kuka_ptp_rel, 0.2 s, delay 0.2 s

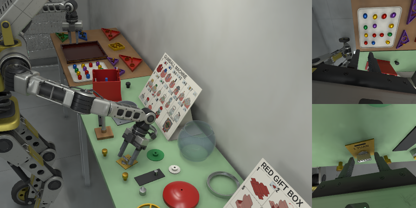R joints 81 43 -111 46 -87 99 -19, 429 -473 27, -53 -21 -82, 37 -93 0, 60. L joints 124 75 -110 110 -78 99 -71, 379 363 239, 0 0 -100, 97 -26 0, 26. Torso joints 400. Base. Camera 88 -1518 1024, 34 77 -54, 92 -38 5

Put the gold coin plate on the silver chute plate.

R: GRIP(19.5)
